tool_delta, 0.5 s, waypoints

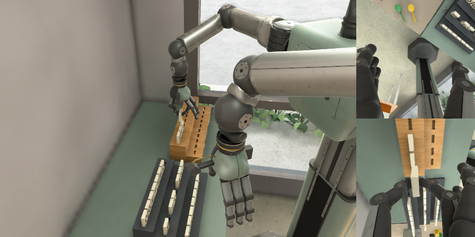R -6 762 1120, 1 100 1, 98 -1 -19, 6, tips 0 -13 144, 23 77 145, 0 11 146, -23 77 145. L 99 545 457, 0 100 0, -31 0 95, 126, tips 0 76 145, 23 -74 147, 0 -74 147, -23 -74 147. Base. Camera 1796, -1 58 82, 100 2 0

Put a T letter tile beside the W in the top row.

R597493523500500500494t500514494i500500500m500480491r500500500 L500500500500500500500 B500500500
